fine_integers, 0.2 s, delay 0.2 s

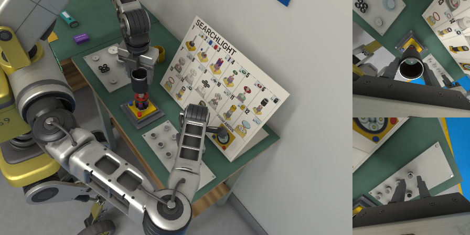R 373 -294 48, 0 0 -100, -28 -96 0, 30. L 327 -40 183, 0 0 -100, 64 -77 0, 58. Base. Camera 89 -610 860, 32 46 -83, 87 -49 6
37327,-29369,4814,-31085,4403,-65,2966,32724,-4011,18291,-29546,-10612,-17,5773,0,0,0

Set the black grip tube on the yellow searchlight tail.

37326,-29338,4847,-31081,4403,-67,2966,32607,-4268,15314,-29583,-10627,14,5350,1,-2,-2
